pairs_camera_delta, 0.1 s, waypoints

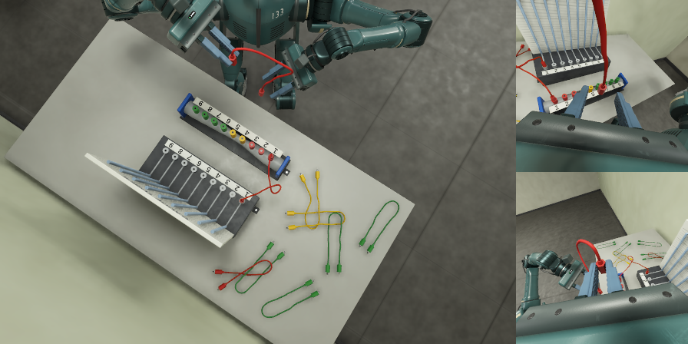R -61 -247 679, 72 58 39, -59 80 -10, 15. L 37 -244 900, -77 37 52, -38 -92 9, 48. Base. Camera 1187, 0 -13 -99

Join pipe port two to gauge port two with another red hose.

R: position x=+0 y=+0 z=+0 rotation rx=+0.4 ry=-0.1 rz=+0.0 grip=-15 | L: position x=+1 y=+0 z=+0 rotation rx=-0.1 ry=-0.1 rz=-0.2 | base forward=+0 left=+0 turn_left=+0.0
